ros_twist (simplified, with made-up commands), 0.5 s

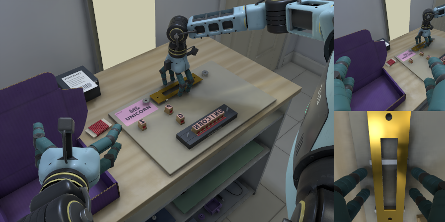R 526 -377 34, 0 0 -100, -92 39 0, 64, tips 19 -40 131, 19 40 131, -19 40 131, -19 -40 131. L 466 165 319, 54 -77 -34, -83 -54 -12, 112, tips 19 66 131, 19 -66 131, -19 -66 131, -19 66 131. Base. Camera 172 415 720, 32 -65 -68, -89 -45 1

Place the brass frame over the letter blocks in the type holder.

right_twist: {linear: {x: 0.000, y: 0.001, z: -0.014}, angular: {x: 0.00, y: 0.00, z: 0.00}}
right_gripper: {position: 0.064}
right_thumb: {thumb_x: 0.000, thumb_y: 0.000, thumb_z: 0.000}
right_index: {index_x: 0.000, index_y: 0.000, index_z: 0.000}
right_middle: {middle_x: 0.000, middle_y: 0.000, middle_z: 0.000}
right_ring: {ring_x: 0.000, ring_y: 0.000, ring_z: 0.000}
left_twist: {linear: {x: 0.000, y: 0.000, z: 0.000}, angular: {x: 0.00, y: 0.00, z: 0.00}}
left_gripper: {position: 0.112}
left_thumb: {thumb_x: 0.000, thumb_y: 0.000, thumb_z: 0.000}
left_index: {index_x: 0.000, index_y: 0.000, index_z: 0.000}
left_middle: {middle_x: 0.000, middle_y: 0.000, middle_z: 0.000}
left_ring: {ring_x: 0.000, ring_y: 0.000, ring_z: 0.000}
cmd_vel: {linear: {x: 0.000, y: 0.000}, angular: {z: 0.000}}
